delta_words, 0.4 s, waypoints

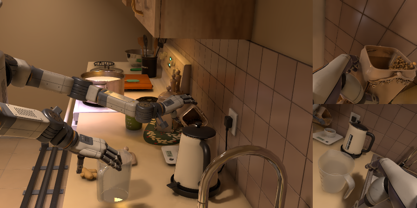R -156 536 1053, 13 94 31, 97 -19 15, 96, tips 15 -12 123, 21 106 124, 4 106 125, -13 107 122, -28 104 102. L 150 546 1616, 55 57 61, -63 76 -15, 89, tips 20 2 124, 20 -106 123, 4 -98 126, -13 -98 123, -27 -96 106. Base. Camera 704, 1 30 95, 100 -4 0

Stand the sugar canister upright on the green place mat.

R left 1 up 1 near 1 tipaway 0t500500500i500500500r500500500 L left 23 up 2 away 18 tipnear 20 ccw 18 tipleft 2 close 15t499456494i499512503m500515499r500500500l500498499 B500500500
